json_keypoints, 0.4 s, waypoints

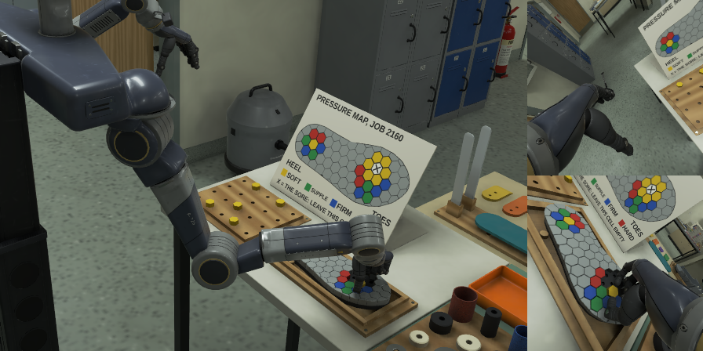R 490 -452 888, 2 -1 -100, 88 48 1, 14, tips 18 26 108, 19 65 109, 6 45 63, -10 43 56, -22 42 51. L 473 250 1170, 0 0 -100, -100 0 0, 96, tips 15 12 123, 21 -106 124, 4 -106 125, -13 -107 122, -28 -104 102. Base. Camera -508 -1211 1846, 58 65 -49, 76 -64 6
{"right": {"points": [488.3, -451.3, 1008.2, 475.2, -460.5, 888.0, 505.3, -444.1, 888.4], "thumb": [18.2, 25.6, 108.1], "index": [19.4, 65.2, 109.1], "middle": [6.5, 44.6, 62.6], "ring": [-9.7, 43.4, 55.5], "little": [-21.8, 41.5, 51.0]}, "left": {"points": [473.5, 249.7, 1290.3, 415.1, 249.6, 1170.5, 531.1, 249.7, 1170.2], "thumb": [15.1, 12.0, 123.1], "index": [21.1, -105.7, 124.2], "middle": [4.0, -106.2, 125.3], "ring": [-12.5, -106.9, 121.5], "little": [-28.1, -104.4, 102.2]}, "base": [0.0, 0.0, 0.000]}

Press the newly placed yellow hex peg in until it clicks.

{"right": {"points": [471.8, -461.9, 1012.1, 454.2, -472.2, 892.1, 490.1, -452.6, 892.1], "thumb": [16.7, 21.8, 106.7], "index": [17.6, 72.4, 108.1], "middle": [6.5, 43.2, 73.0], "ring": [-9.7, 40.8, 63.4], "little": [-20.9, 39.5, 57.6]}, "left": {"points": [473.0, 249.9, 1290.5, 414.8, 249.8, 1170.6, 530.8, 249.8, 1170.4]}, "base": [0.0, -0.1, 0.000]}
